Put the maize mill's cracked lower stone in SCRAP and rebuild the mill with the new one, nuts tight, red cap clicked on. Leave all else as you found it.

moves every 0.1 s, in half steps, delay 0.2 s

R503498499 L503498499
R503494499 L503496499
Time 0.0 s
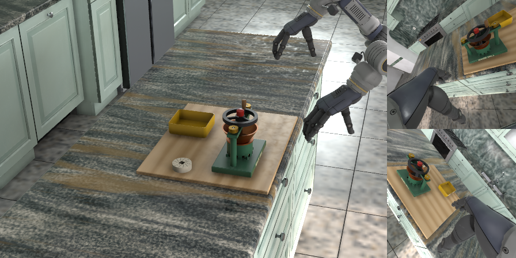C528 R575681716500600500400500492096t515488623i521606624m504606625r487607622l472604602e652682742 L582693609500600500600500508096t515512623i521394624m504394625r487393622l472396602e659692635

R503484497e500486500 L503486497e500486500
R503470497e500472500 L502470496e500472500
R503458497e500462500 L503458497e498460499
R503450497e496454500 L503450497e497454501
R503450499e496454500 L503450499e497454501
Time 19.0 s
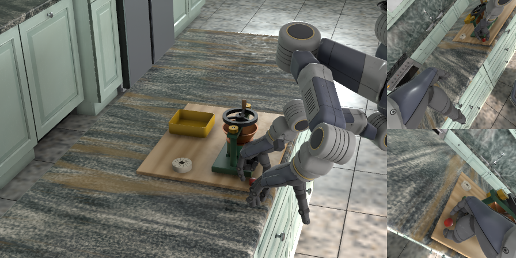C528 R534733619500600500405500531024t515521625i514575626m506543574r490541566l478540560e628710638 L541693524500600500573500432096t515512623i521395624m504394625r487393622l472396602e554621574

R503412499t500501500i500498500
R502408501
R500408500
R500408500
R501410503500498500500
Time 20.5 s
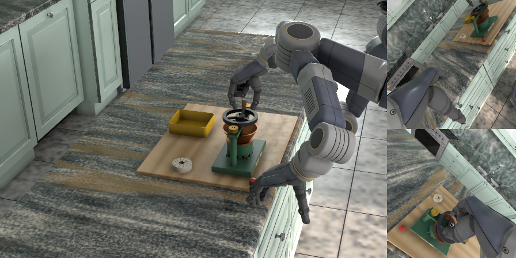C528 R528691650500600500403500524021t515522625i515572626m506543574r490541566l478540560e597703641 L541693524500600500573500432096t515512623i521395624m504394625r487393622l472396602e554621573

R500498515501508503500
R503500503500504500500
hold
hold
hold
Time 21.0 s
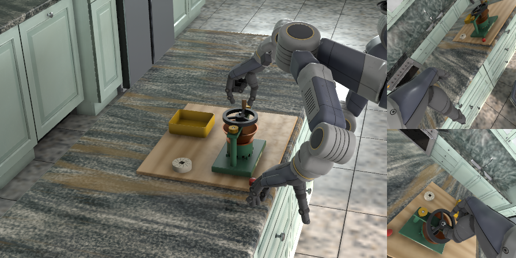C528 R528692654500600500405500531021t515522625i515572626m506543574r490541566l478540560e597703642 L541693523500600500573500432096t515512623i521395624m504394625r487393622l472396602e554621573

Rt500493501i500509500m500501504r500500501
Rt499476500i500526497m499513524r499499512l501498505
Rt500459493i502545488m497546540r497523541l499506529
Rt499454484i505545483m498577529r496565545l494540544
Rt501467484i503529486m499573508r498586523l488577524
Rt500482487i504514491r500560500l492575497
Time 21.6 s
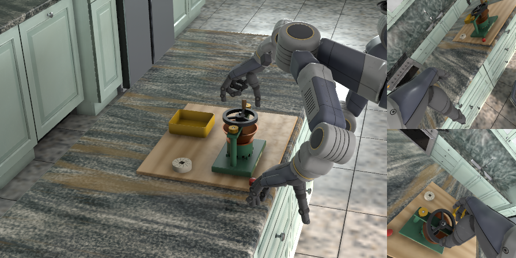C528 R528692654500600500405500531096t514482620i517616616m504586615r487563608l477547591e597703642 L541693523500600500573500432096t515512623i521395624m504394625r487393622l472396602e554621574

Rt501493493r502525492l495546480
Rr501512494l502513489
Rt500503503i501496504m500496504r500502502l504496504
R500500500t500512509i500488510m500488510r500492508
R500504500t500512510i500488510m500488510l501497504
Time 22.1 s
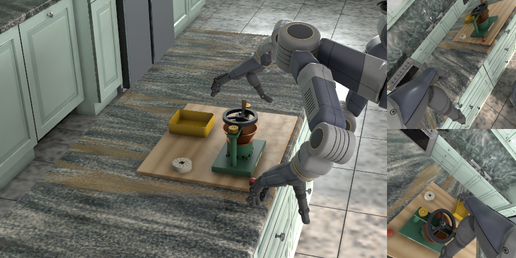C528 R528692654500600500405500531096t515465607i521629608m504629610r488628607l470620589e597703642 L541693523500600500573500432096t515512623i521395624m504394625r487393622l472396602e554621574

R502508501t500507506i500499501m500499500r500496503
R501514503t500508504i500497501m500499499r500498501l500498502
R501524503t500497498i500497502m500497502
R502536501t500498498m500496503r500498501
R503540499t500499500m500497503
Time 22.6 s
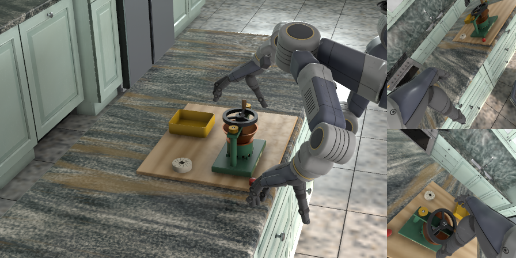C528 R527695655500600500405500531096t515478618i521618616m504619617r488618615l472614595e600704642 L541693523500600500573500432096t515512623i521395624m504394625r487393622l472396602e554621574

R503540499t500504502i500497501m500499500r500495504l500495504
R503528499t500512505i500492503m500496501r500494504
R503516499t500503502i500492505m500493505r499494504l500494504
Rt500508505i500492506m500490507r499488503l500492506
Ri500492505m500490505r500488502l500494504
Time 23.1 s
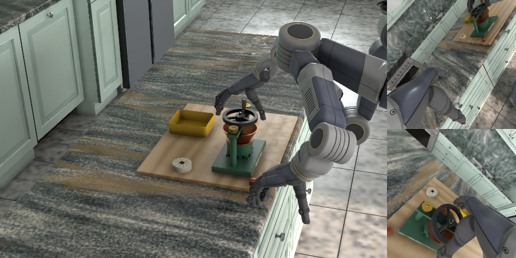C528 R527704655500600500405500531096t515483620i521610621m504613621r488612619l472609599e607707641 L542693523500600500573500432096t515512623i521395624m504394625r487393622l472396602e554621574

Rt500509504i500494503m500489502l500495503
Rt500505502i501500500m500495500r500497501l500499501
R502500501t500502501i500499500m500501500l500498501
Rt500515503i500493502m500498500l500498501
Rt501528505i499486504m500493501
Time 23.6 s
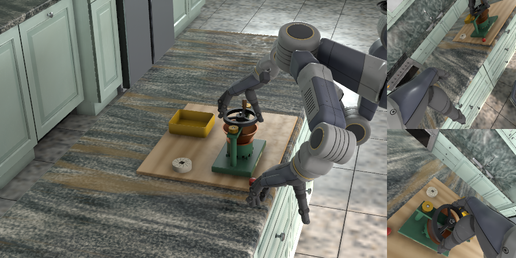C528 R527704655499600500405499531096t515487623i521606624m504604625r487600622l472602604e607707641 L541693523500600500573500432096t515512623i521395624m504394625r487393622l472396602e554621574

Rt501535504i499483504m500491501
Rm500491501
Rt501536504i499479504m500487500r500496500l501497502
Ri499478504m501486500
R503496499
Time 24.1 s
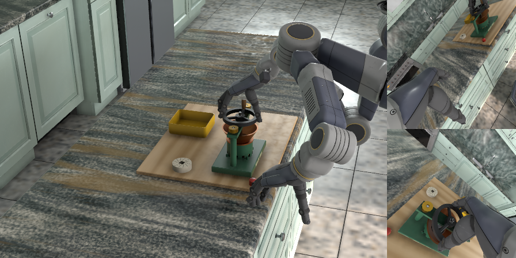C528 R527704655500600500405499531096t515491624i521605624m504603625r487600622l472599605e607707641 L542693523500600500573500432096t515512623i521395624m504394625r487393622l472396602e554621574

R503490499i499480504r501496501
R500476500
R502462501
R500452500
R495448502t500536504r500498500
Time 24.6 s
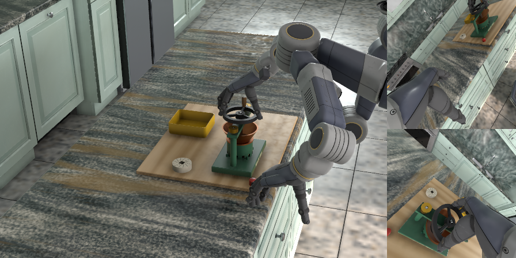C528 R527700655500600500405500531096t515489624i522604625m504602625r487598622l473597606e604706641 L541693524500600500573500432096t515512623i521395624m504394625r487393622l472396602e554621574

R477460508
R457480515
R436504524
R421526528
R419546529
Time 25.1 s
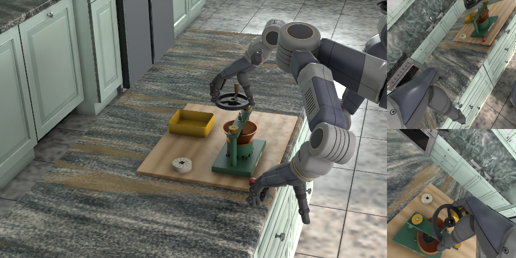C528 R517693658500600500405500531096t515489624i522604625m504602625r487598622l473597606e592700643 L541693523500600500573500432096t515512623i521395624m504394625r487393622l472396602e554621574

R424560527
R434572525
R442582521
R447588519
R449590518t499536504i498480504r501497500
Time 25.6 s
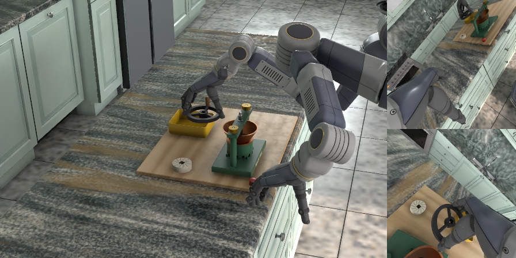C528 R497710665501600500405501530096t515489624i522604625m504602625r487598622l473597606e588697645 L541693524500600500573500432096t515512623i521395624m504394625r487393622l472396602e554621573

R455590516
R462584513
R475568509
R486548507t499527504i499485503m500490500
R497528503t500509502i500495501m500497500r500499500
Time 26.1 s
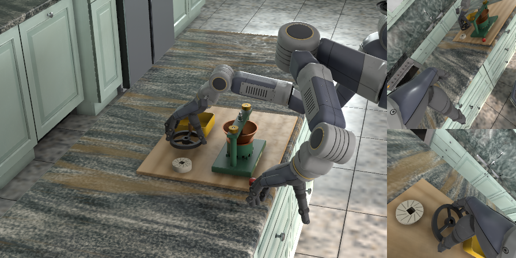C528 R485734669500600500405500530096t515489623i521604625m504602625r487598622l473597606e585695647 L541693524500600500573500432096t515512623i521395624m504394625r487393622l472396602e554621573

R500512500t500499500i500501500m500501500r500501500l500501500
Rt500498499i500502499m500502500r500503500l500502499
Rt500498499i500503499m500503500r500504500l500503499
Rt500497498i500504498m500504499r500505500l500504498
Rt500491495i500510494m500512494r500516494l500514491
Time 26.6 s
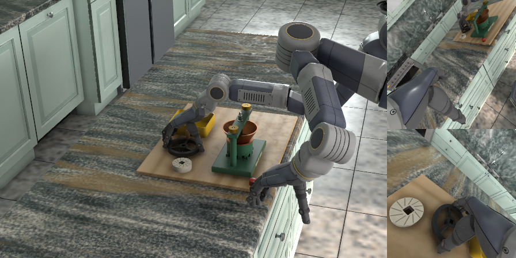C528 R484738670500600500405500531096t515487622i522606624m504605625r487601622l473598606e585695647 L542693523500600500573500432096t515512623i521395624m504394625r487393622l472396602e554621573

hold
hold
R503492499l499504497
R503484499t502499500l499504497
R503470499t501500500l499504497
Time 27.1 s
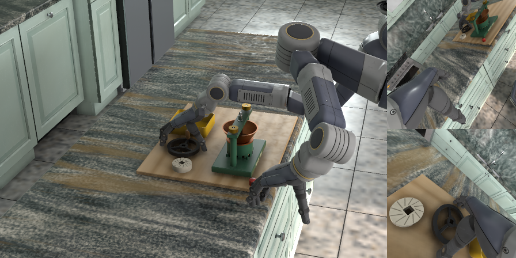C528 R484737670500600500405500531096t515478618i522616618m504617619r487617616l473610598e585695647 L541693524500600500573500432096t515512623i521395624m504394625r487393622l472396602e554621573

R503462499t500500499
R503466499
R503476499t499500500
R503486499
hold
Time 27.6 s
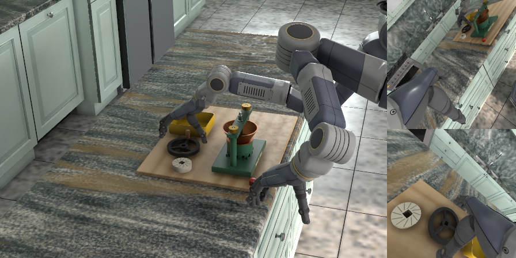C528 R484730670500600500405500531096t515478617i522616618m504617619r487617616l472614596e584694647 L541693523500600500573500432096t515512623i521395624m504394625r487393622l472396602e554621573

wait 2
Rt500501501i500498502m500499501r500498501
Rt500504503i501495504m501497503r500481503l500492505
Rt500507504i502492505m502493504r501442492l503462511
Rt500509504i502492504m502491504r502429463l506433492
Ri501494503m502493504r502451452l506438462
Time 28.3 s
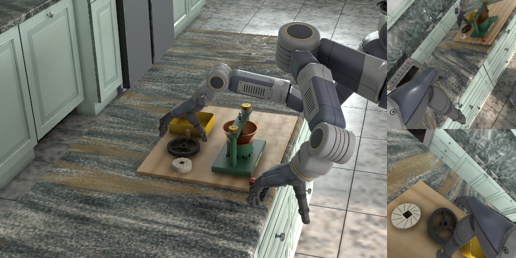C528 R484729670500600500405500531096t515480619i522613621m504615621r487604618l472608600e584694647 L541693524500600500573500432096t515512623i521395624m504394625r487393622l472396602e554621573

Rm501496502r501483463l504468457
Rr501497483l501493475
hold
Rr501499497l501500498
R506492500500504500500r500500498l501500498
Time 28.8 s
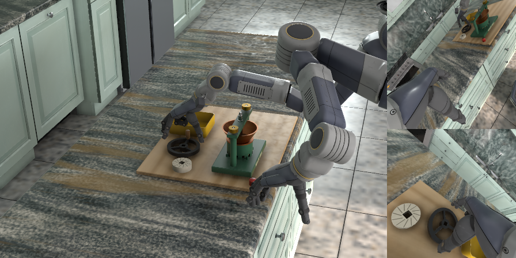C528 R484729670500600500405500531096t515488623i524606624m506606625r490541569l478539564e584694647 L541693524500600500573500432096t515512623i521395624m504394625r487393622l472396602e554621573

R513482501500506500500
R526466500500512500500t500514502i500492501m500491500l500500497
R543446500500520500500t500518502i500488501m500487500
R556432501500524500500t500516501i500487500m500488500
R564424502500530500500t500511500i500489500m500488500
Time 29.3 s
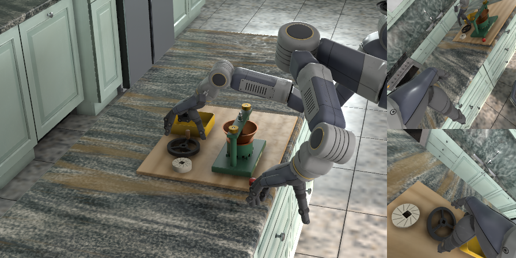C528 R488724670500600500407500538091t515495624i523600626m506601625r490540566l479539561e587696645 L541693524500600500573500432096t515512623i521395624m504394625r487393622l472396602e554621573

R571424501499534497500t500512500i500488500m500488500
R573428502499534497500t500514500i500488500m500488500
R575438503501534498500t500505500i500489500m500488500
R575448503501534498500t500503500i500495500m500493500
R575462501501536498500t500502500i500495500m500495500
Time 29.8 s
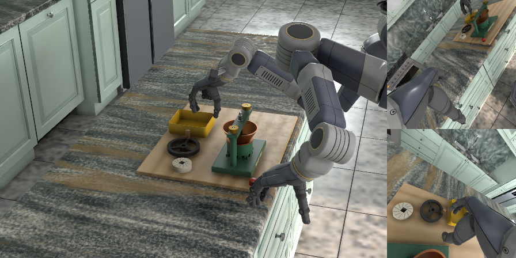C528 R506704671499600500423499564049t515517625i523580625m506581625r490540566l479539560e590699643 L541693523500600500573500432096t515512623i521395624m504394625r487393622l472396602e554621573

R577478501498536499500m500497500
R573492502498534499500t500500499i500499500m500499500
R566502503501532498500t501508498i500495499m500495499r500500499l500500499
R551506502501524498500t500501500i500499500m500499500r501500500l501500500
R534506501501516498500t501509499i500496499m500496499r500500499l500500499
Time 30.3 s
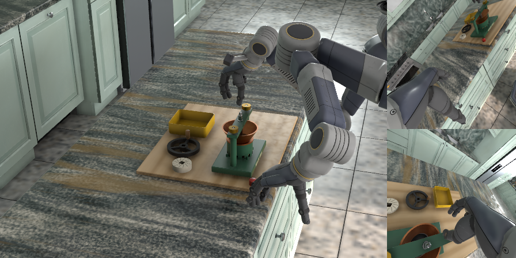C528 R526697671499600500448500585041t515519624i523574625m506574625r490540566l479539560e595702640 L542693523500600500573500432096t515512623i521395624m504394625r487393622l472396602e554621574

R520504499501510498500t500498501i500501501m500501501r500500501l500500501
R509500499
hold
Ri500501500m500501500
hold
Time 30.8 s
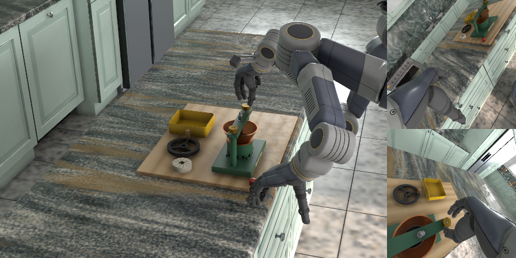C528 R533698671500600501458499591036t515521624i523573626m506573626r490540566l478539560e598703640 L541693523500600500573500432096t515512623i521395624m504394625r487393622l472396602e554621574

Rl500500499
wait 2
R503500499500508500500
R503502499500516500500
R502502501500524500500
R502502501500530500500
R502504501498534499500
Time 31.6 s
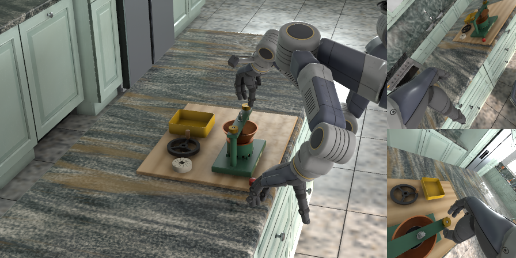C528 R533699671500600500466500594038t515521624i524573626m506573625r490540566l478539559e596702639 L541693524500600500573500432096t515512623i521395624m504394625r487393622l472396602e554621574

R502506501500534500500
R504512502500530500500
R504518502500522500500t500504500i500494500m500496500
R502516501499512502500t500505500m500490500
R502514501t500505500i500494500m500495500
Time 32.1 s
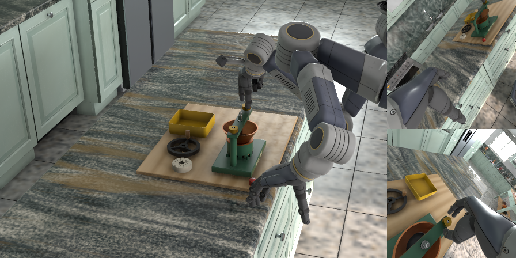C528 R533701672500600500495500600037t515521624i524573626m506573625r490540566l478539559e593701637 L541693523500600500573500432096t515512623i521395624m504394625r487393622l472396602e554621574

R503508499t500505500i500494500m500498500
Rt500504500m500501500
Rt500504500i500499500
Rt500507498i499494498m500495498r500500499
Rt502519494i498487496m500488496r500500497l501501498
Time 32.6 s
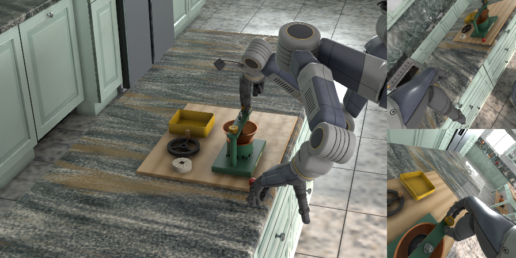C528 R533704672499600500498500600024t515529625i524567626m506568626r490540566l478539559e594701637 L541693524500600500573500432096t515512623i521395624m504394625r487393622l472396602e554621574

Rt502520492i498486495m500487495
Rt502522491i498485495m499487495r500500497l501501497
Rt503525490i498484495m499486495r500500497
Rt503529487i497482494m499484493r500500497l500500498
Rt503526489i497484494m500486494r500500497l500500498
R503498499t503525490i497485495r500500497l500500498
R503498499500492500500t503523491i497486495m500487495l500501498
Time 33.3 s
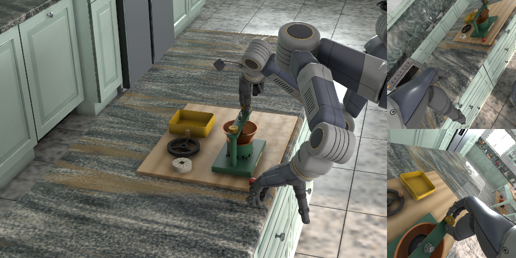C528 R533704672500600500498500600018t515532623i525564625m505566625r490540561l479540555e594701637 L541693524500600500573500432096t515512623i521395624m504394625r487393622l472396602e554621573

R503498499500454500500t503522492i497487496m500488495r500501497l500501498
R503498499500414500500t501514495i498491497m500491497l500501498
R504498500500396500500t501511497i498492498m500493498l500501498
R504498500500392500500t501512496r499501499
R502500501500392500500t501515495i498490497m500492497
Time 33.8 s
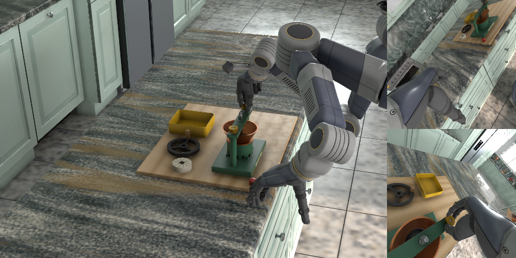C528 R533704672500600500455501589019t516532623i524564625m505566625r490541557l478541552e604706640 L542693524500600500573500432096t515512623i521395624m504394625r487393622l472396602e554621573

R502500501500392500500t501519493i498488496m501490496r500501499
R502498501499392502500t501521493r500502499
R502498501499390502500t501522492i498488496m500489496
R502498501500390500500t501523491m500489495
R500498500500396500500t501518494i498491497m500492497
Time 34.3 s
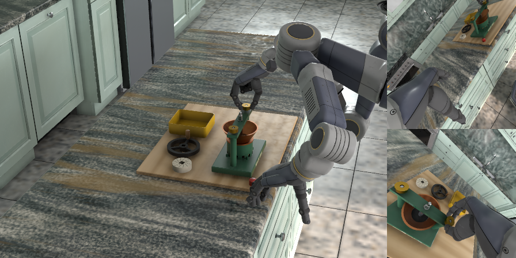C528 R533704673501600500400501507019t516531624i524564625m506565625r490543556l478542551e605705647 L542693523500600500573500432096t515512623i521395624m504394625r487393622l472396602e554621573

R500498500499412502500t500506498i499497499m500497499
R500498500499430502500t500499500i500501500m500501500r500499500
R500498500500440500500t499498500i500502500m500503500e479476545
Rt499497500i500503500m500504500e504486547
R503500499501534498500t499497500i500503500m500504500
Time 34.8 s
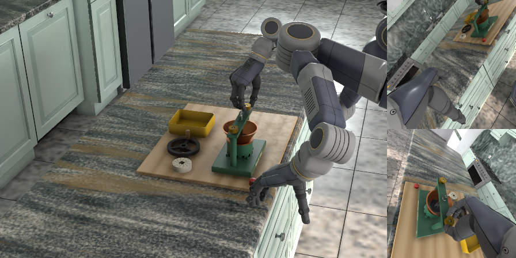C528 R533704673500600500429500430022t517529624i524565625m506566625r490543556l478542551e596699659 L541693524500600500573500432096t515512623i521395624m504394625r487393622l472396602e554621573

R504500495500588500500m500502500
R505498493500606500500i500501500
R504498495500608500500t499499500i500501500r500499502l500499501
R502500496500608500500t499499500r500498506l501498505
R500500496500608500500i499501500l500499504
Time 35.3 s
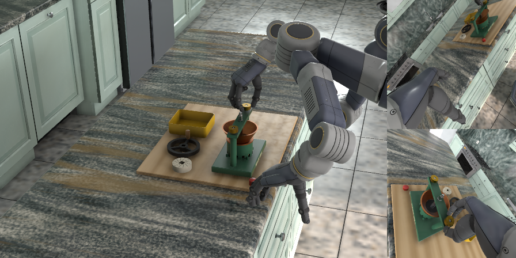C528 R533704673501600500402501478029t516526624i524569625m506570625r490542556l478542551e606705651 L542693524500600500573500432096t515512623i521395624m504394625r487393622l472396602e554621574

R501498498500608500500t499499500l501498504
R501498498502608501500r500500502l501498503
R500500496501608498500r500500502l501499504
R500500496501600498500t500504501i500495500m501496501r500500504
R499498497502578501500
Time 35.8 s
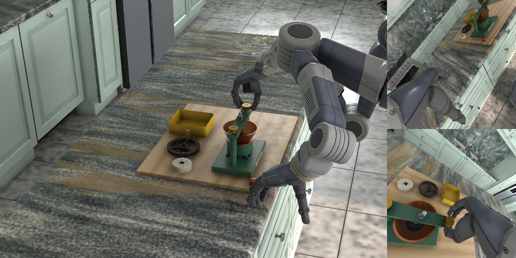C528 R533704672500600499431501573030t515524624i524570625m506570625r490540563l479538557e605706644 L541693524500600500573500432096t515512623i521395624m504394625r487393622l472396602e554621574

R501498498500560500500t500504500i500495500m500495500
R503498499498554499500i500498499m500498499
R503498499501532498500t501511497i499495498m499494497r500500498l500500499e473488472
R503500499501470498500t502519494i499491497m499490496r500500497l500500497
R505500498500414500500t502521492i499490497m499489495l501500497
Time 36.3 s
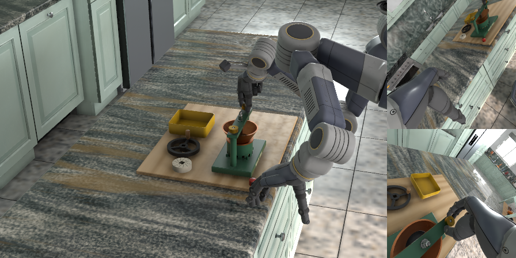C528 R532704672499600500490500600022t515529624i524565625m506567626r490540566l479539559e596702640 L541693524500600500573500432096t515512623i521395624m504394625r487393622l472396602e554621574

R506498500500394500500t502523491i498488496m500487495r500500497
R504498502500392500500t501526489i498486495m500485493r500500497l501501497
R504498502499392502500t501529487i497484494m500484493
R504498502499390502500t501531486i498484494m500483493r500500497l500500498
R503498503500390500500t501530487m500484493l500500498
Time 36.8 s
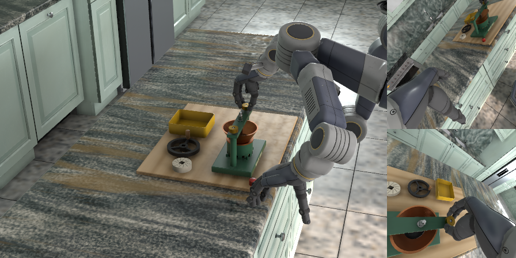C528 R533704672501600500420501560018t517532623i524564624m506565625r490540561l479540555e608707643 L542693523500600500573500432096t515512623i521395624m504394625r487393622l472396602e554621573

R501498503500392500500t500528487i498485495r500501497l500500498
R501498503499392502500t500526489i497487496m499485494l500501498
R500498504497396501500t500518494i498492498m499491497r500500499l500500499
R498498504497412501500t500505499i500498499m500498499r500499501l500500501
R499498502499428502500t500499500i501501500m501501500
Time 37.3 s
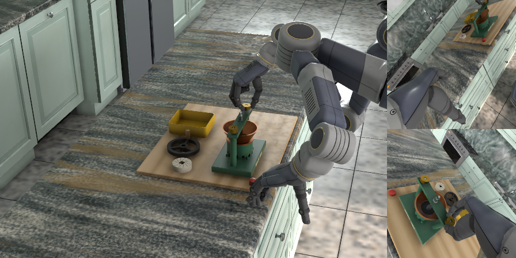C528 R533704673501600501407501463018t517531624i523563625m506565625r490541557l479540552e600702653 L542693523500600500573500432096t515512623i521395624m504394625r487393622l472396602e554621573

R499498502500442500500t499499500i501502500m501503500e485476552
R500498500500500500500t499498500i500503500m500504500
R502500501500568500500t498498500i500504500
R504500495500600500500t499498499m500501500
R505498493500608500500 L503500497500500500500
